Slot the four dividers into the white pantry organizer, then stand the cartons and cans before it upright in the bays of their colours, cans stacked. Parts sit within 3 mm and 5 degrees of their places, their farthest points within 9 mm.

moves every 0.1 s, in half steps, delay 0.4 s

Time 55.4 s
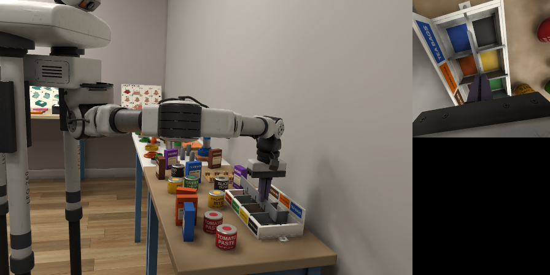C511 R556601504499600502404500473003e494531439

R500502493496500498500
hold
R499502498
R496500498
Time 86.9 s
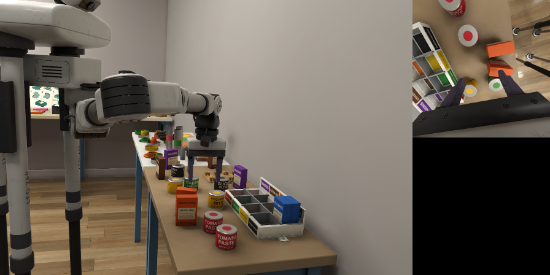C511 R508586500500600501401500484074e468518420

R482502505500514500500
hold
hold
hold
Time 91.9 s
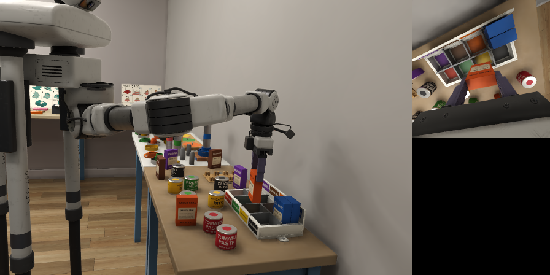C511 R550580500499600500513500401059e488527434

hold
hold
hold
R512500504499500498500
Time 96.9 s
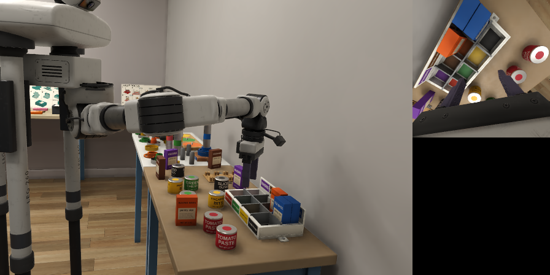C511 R541584498500600500459500409074e483526429

R441502486501540502500
R439502487500538500500
R439502487500538500500
R439502487501538502500
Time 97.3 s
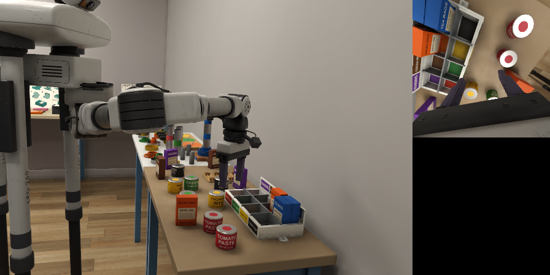C511 R528585495500600500435500424074e474524423

R439502487501538502500
R439502487500538500500
R442502488500538500500
R452502488501532502500
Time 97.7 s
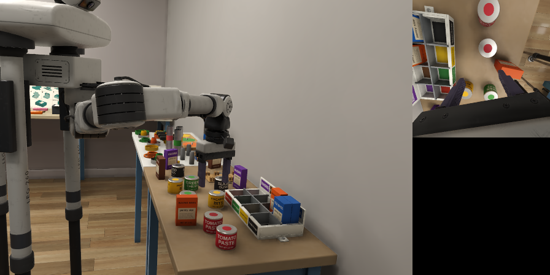C511 R514585492500600500416500446074e464521417

R466502491501522502500
R482502495500512500500
R494500499
hold
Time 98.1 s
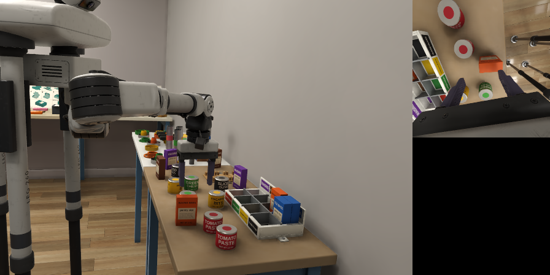C511 R501586490500600501404501472074e454519413

hold
hold
R502508492
R504518483498500501500
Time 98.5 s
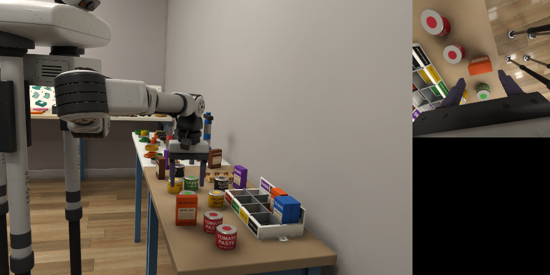C511 R497586489500600501402501483074e449518412

R503528486
R501534494
R500540500
R500538500500500500484
R500526500
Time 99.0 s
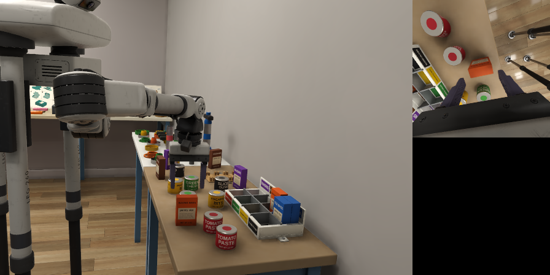C511 R497588487500600500402500482074e448519412

R500514500
hold
hold
hold
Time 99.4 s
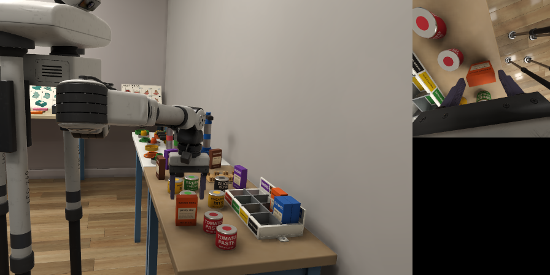C511 R497596486500600500402500482074e450522411

R500486500
R500474500500496500500
R503466501500484500500
R506464501500470500500
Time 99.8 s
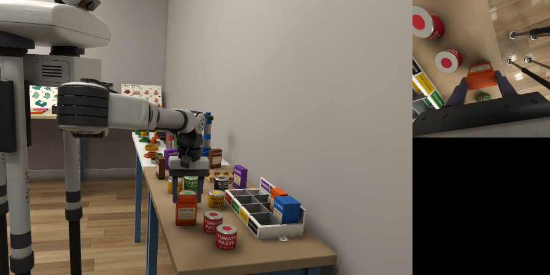C511 R497597486500600500402500482059e450523411

R511466502500464500500
R517470504500462500500
R522474507500462500500
R527476509500460500500
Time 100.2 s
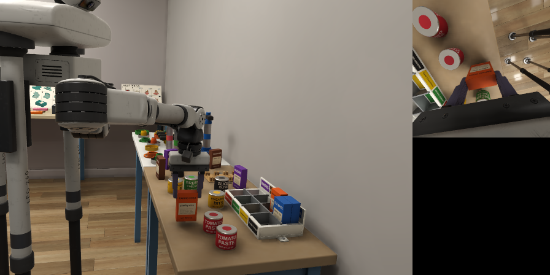C511 R497593486500600500403500477059e449521411

R534480509500460500500
R540482510500462500500
R548484512500462500500
R554486513500462500500
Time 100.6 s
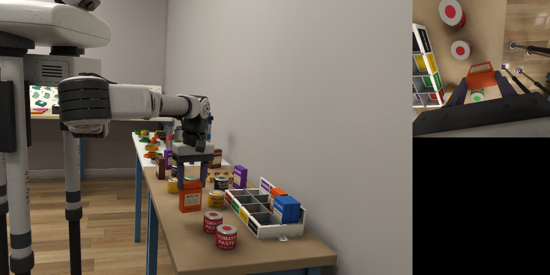C511 R501586487500600500413500451059e451520412

R558490515500462500500
R561492517500462500500
R563494516500462500500
R562496515500462500500
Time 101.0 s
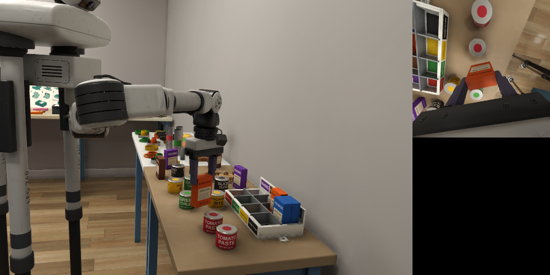C511 R509582489499600500430500428059e459521415

R559498514502462499500
R558498515502462499500
R556498513500462500500
R555498514499460498500
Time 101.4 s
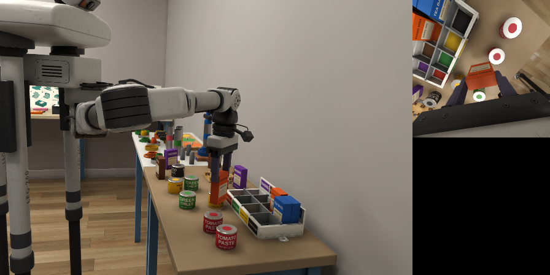C511 R522580492499600500454500411059e470523420

R555498514499460498500
R556498513500462500500
R556498513500462500500
R555498514502462499500
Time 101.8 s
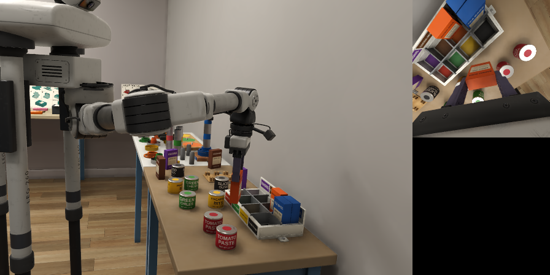C511 R535580495499600500481500402059e479526426

R545498514502468499500
R533498510499476498500
R518498505499488498500
hold
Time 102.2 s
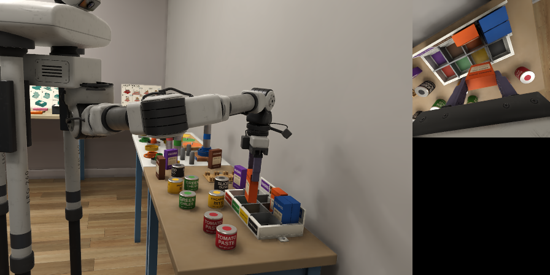C511 R547580498498600500510500401059e487527432

hold
hold
hold
R512502504497500499500
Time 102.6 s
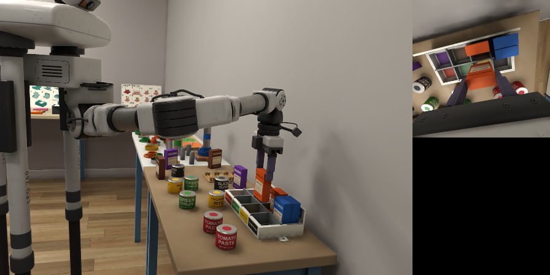C511 R554580500499600500528500404059e491528437

R526504507494500499500
R534506511493500497500
R533510510492500495500
R520514506
R508518505497500499500
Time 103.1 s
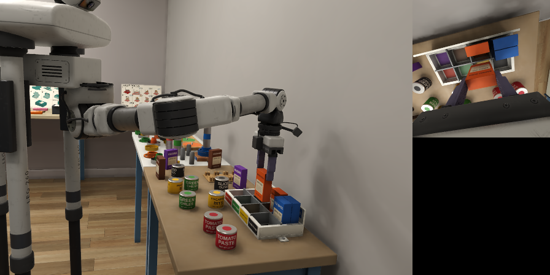C511 R555580500499600499528499404059e492528438

R503522501
R500524500
R499532498
R499538498
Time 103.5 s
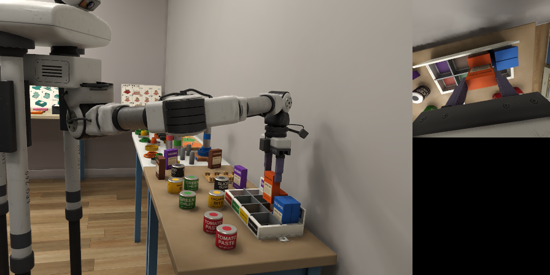C511 R562582502501600494528494404059e496528443

R501540497503500501500
R501536497506500501500
R499526496507500503500
R499514496506500501500
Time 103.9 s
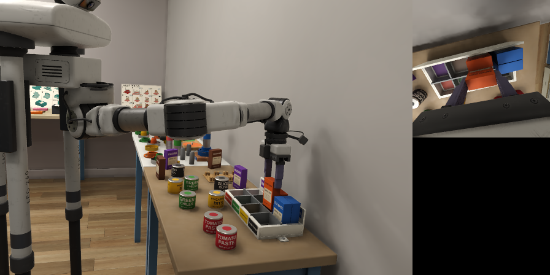C511 R562588502501600494528494404059e497530443

R501504497504500499500
hold
hold
hold
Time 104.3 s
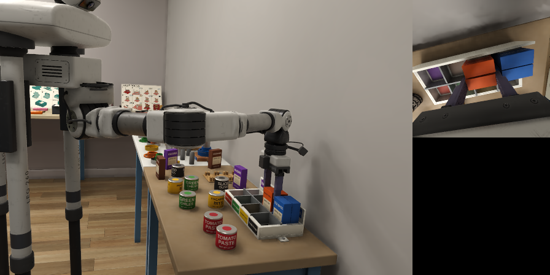C511 R562596501500600498528498404059e496535441

R500500500498500501503
hold
R500500500500500500500
hold
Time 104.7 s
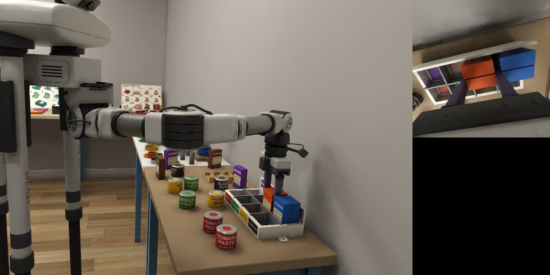C511 R562596501500600499528499404059e496536441

hold
hold
hold
R500498500
R500494500
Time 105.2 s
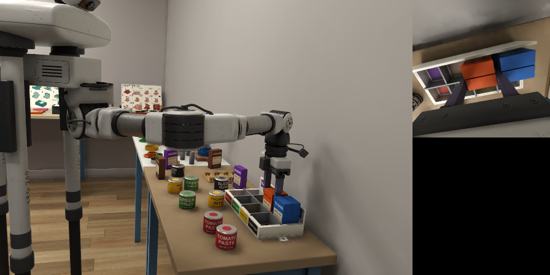C511 R562596501500600499528499404062e496536441

R500484500
R500474500
R500464500
R496458505500500500512
R480464518
R461476532500498500500
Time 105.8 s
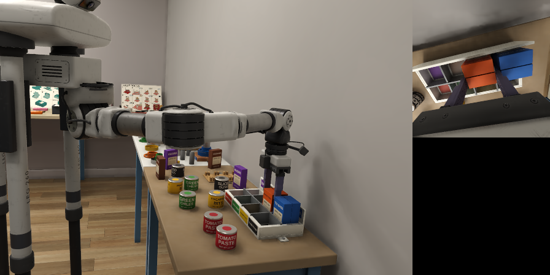C511 R562593501500600499528499404062e496535441

R442488550
R426492562
R420496568
R420500568
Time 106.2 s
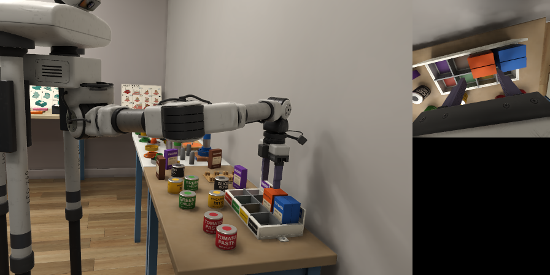C511 R559586504500600499528499404074e495531441

R420502568501498502500
R420502568
R420502568
R420502568e522502534
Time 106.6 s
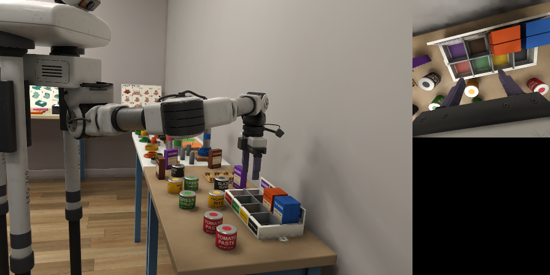C511 R544584517500600499529499404074e495529442

R420502568501498502500
R422504567
R422502567500498500500
R420502568
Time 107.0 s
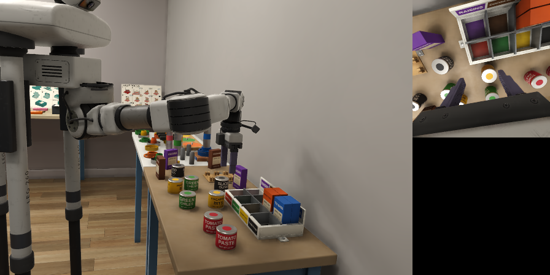C511 R527585532500600499529499404074e498527446

R420502568501498502500
R420502568
R420502568
R420502568502498499500
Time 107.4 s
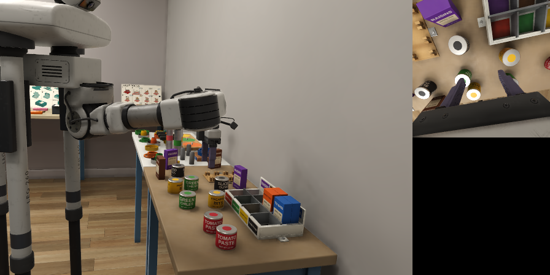C511 R510585547500600499531499405074e504526456

R420502568
R420502568
R420502568501498502500
R422502567
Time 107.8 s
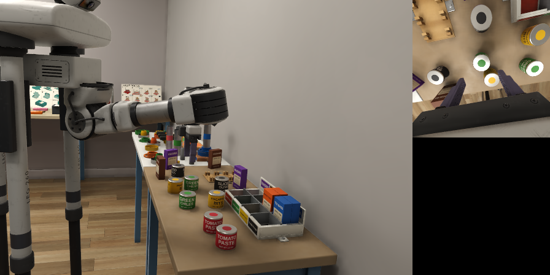C511 R492585562500600499531499405074e509524472

R426502562
R436500556
R452500541
R471500526
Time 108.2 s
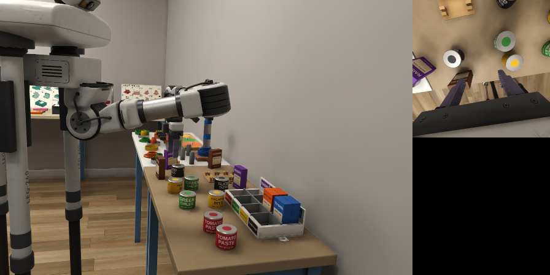C511 R475586577500600500533500406074e512522492

R488500510
hold
R500500500500498500500
hold
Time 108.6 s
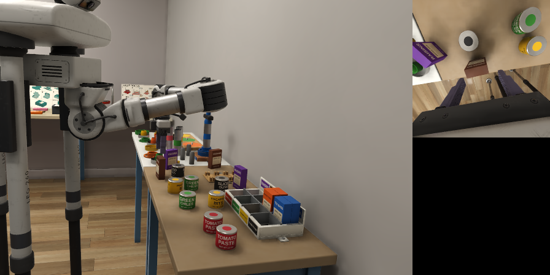C511 R463586588500600500533500406074e510521510

hold
hold
R506508506500498500500
R512518511500496500500
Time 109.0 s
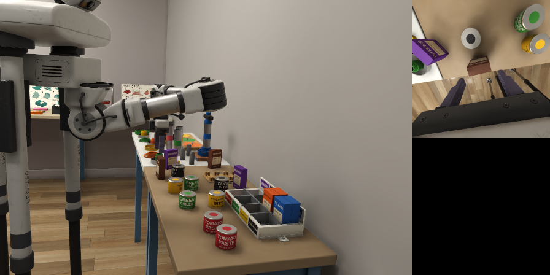C511 R462586588500600500533500406074e510521512

R511528510
R505534504
R500538500
R500538500500500500484
R500528500
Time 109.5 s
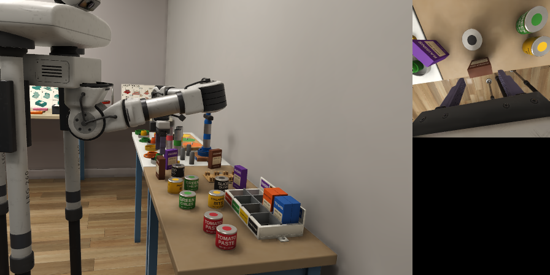C511 R464588590500600500535500406074e510522513

R500514500
hold
hold
hold
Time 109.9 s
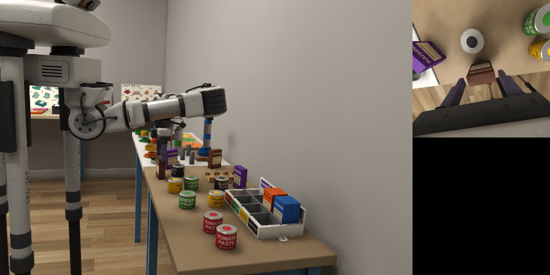C511 R464596590500600500535500406074e510526514

hold
hold
R500486500
R502470499
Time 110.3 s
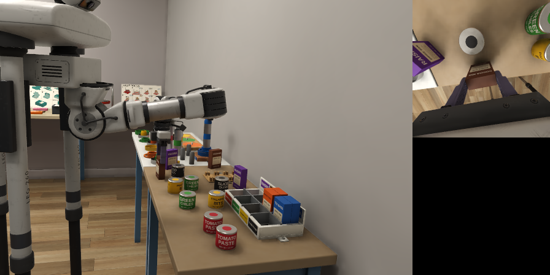C511 R464598590500600500535500406059e511527514

R512448490
R525436476500502500500
R549440458
R570456443500502500500
R582474432
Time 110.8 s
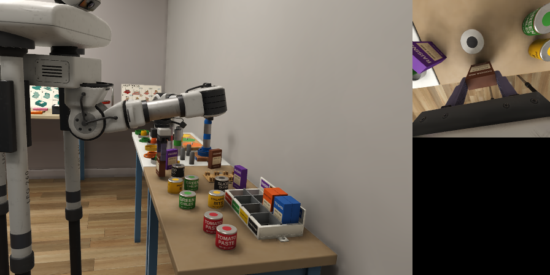C511 R465593590500600500535500406059e510525514

R585488428500502500500
R585494428500502500500
R585496428
R585498428498502501500
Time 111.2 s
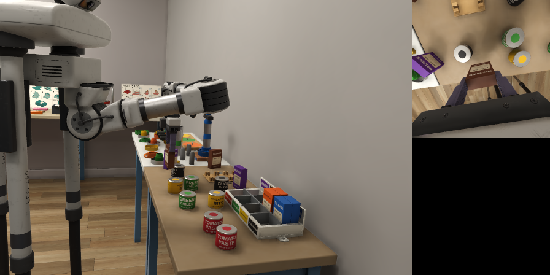C511 R476582580500600500534500406059e511520500

R584500431498504501500
R584500431
R585498428
R585498428500502500500
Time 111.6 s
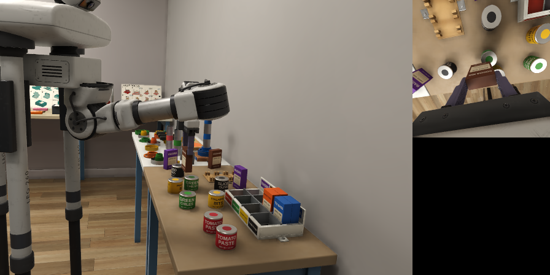C511 R495580564499600500533501406059e510522478

R586498430
R586498430499502498500
R583498429499502498500
R583498429500504500500
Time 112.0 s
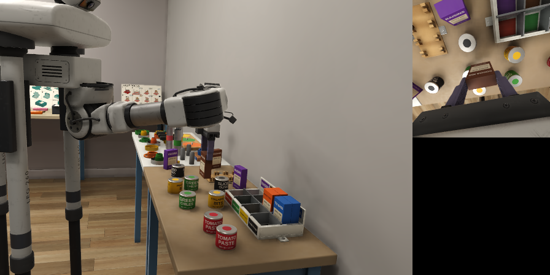C511 R513580549499600500531500405059e505525461

R583498429
R581498433
R572498441
R551498457499502498500
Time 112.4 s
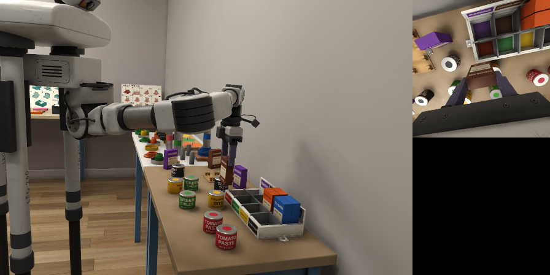C511 R531580533499600500530500405059e501527450

R532498472
R516498487
hold
hold
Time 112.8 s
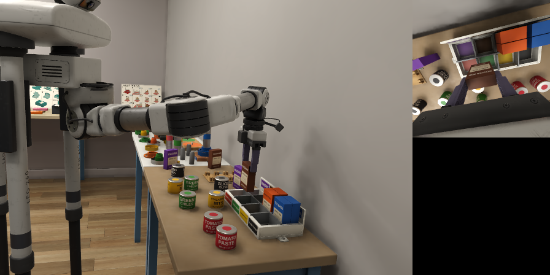C511 R547580519498600500528501404059e498529445

hold
hold
R512500504
R527502509497500499500
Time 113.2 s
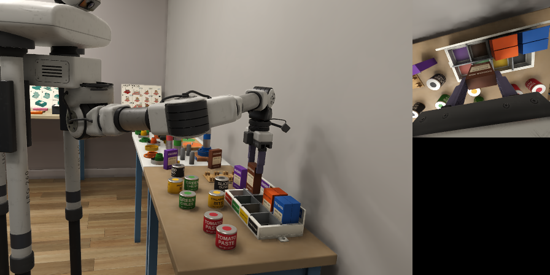C511 R550580517499600500528500404059e497529445

R543504515494500499500
R550506518493500497500
R546510516493498497500
R534512511495498496500
R519514507
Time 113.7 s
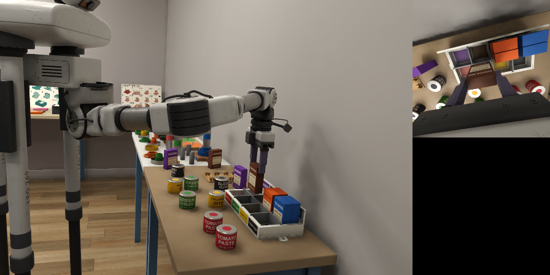C511 R552580518499600499528499404059e499529447

R506516501
R500518500
R500522500
R503530501
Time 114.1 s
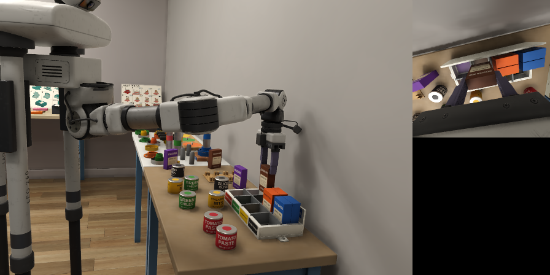C511 R562582521501600494529494404059e504528455

R503538501
R503540498503500501500
R503534498506500501500
R503524498507502503500
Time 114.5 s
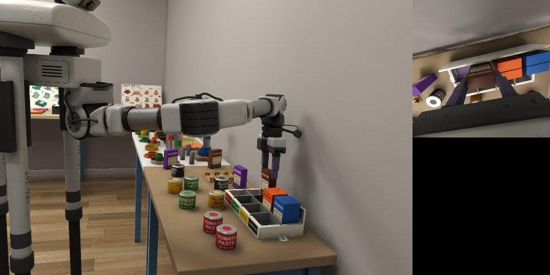C511 R562586521501600494529494404059e504530456

R502514496
R502504496503500501500
hold
R500500500
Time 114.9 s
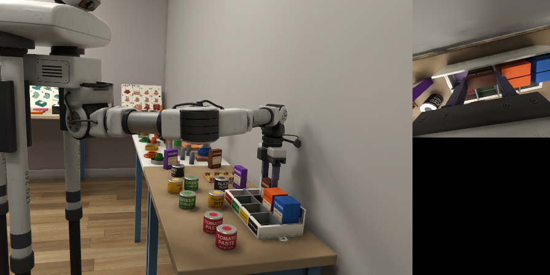C511 R563594521501600496529496404059e504535455

hold
R498500501500500500503
hold
R500500500
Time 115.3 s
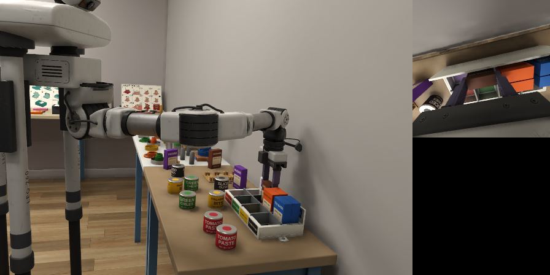C511 R564596520500600499528499404059e504536454

hold
hold
hold
hold
R500498500
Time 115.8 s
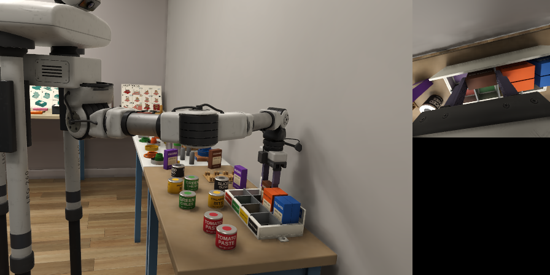C511 R563596520500600499528499404062e504536454

R500492500
R500482500
R500472500
R500462500500502500500
R497460507500508500511
R490468528500518500500
R480478554500524500500
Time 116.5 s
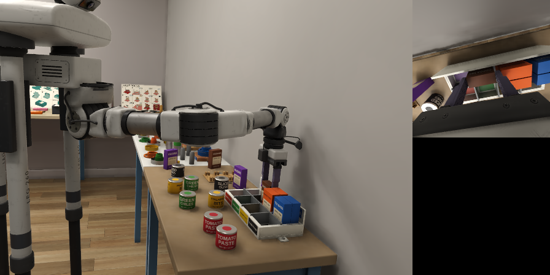C511 R563593520500600499528499404062e504536454

R470486579500526500500
R464492595501524502500
R461498602501522502500
R461500602500522500500
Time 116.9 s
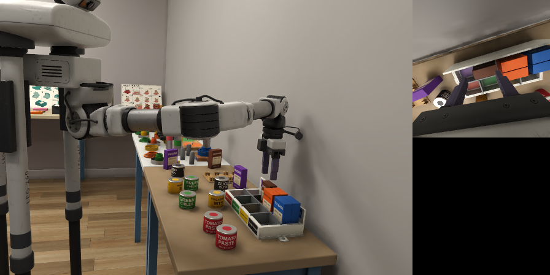C511 R562586524500600499519499402062e504532455

R461502602500524500500
R462502603502526499500
R462502603502528499500
R461502602500528500500
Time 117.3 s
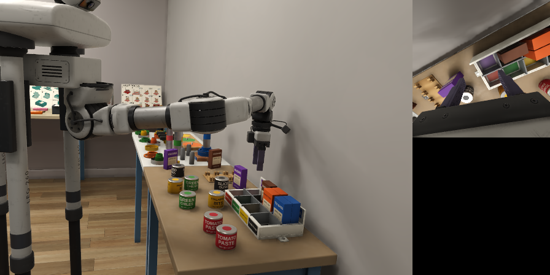C511 R555584545499600499502499400073e508530466

R461502602500526500500
R462502603502526499500
R461502602502528499500
R461502602500528500500
